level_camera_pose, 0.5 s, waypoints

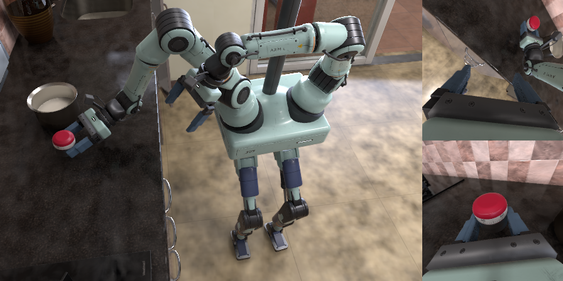R -423 791 734, -78 29 -56, -60 -8 79, 59. L -77 661 730, -56 82 -9, -58 -31 76, 94. Camera 844, 0 72 69, 100 0 0
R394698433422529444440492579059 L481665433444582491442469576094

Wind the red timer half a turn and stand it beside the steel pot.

R380703438416534457455500589054
